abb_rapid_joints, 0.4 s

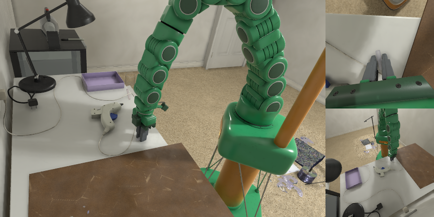R joints -34 12 6 31 -24 8 -9, 479 260 772, 0 0 -100, -85 53 0, 15. Camera 265 943 1388, 18 -82 -54, -94 -30 15
MoveAbsJ [-33.5,12.0,5.6,30.6,-23.7,7.6,-9.0], vmax, fine, tool0;
g_MoveTo 15.0;

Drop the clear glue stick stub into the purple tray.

MoveAbsJ [-33.6,11.8,5.6,30.6,-23.7,7.7,-9.1], vmax, fine, tool0;
g_MoveTo 0.4;
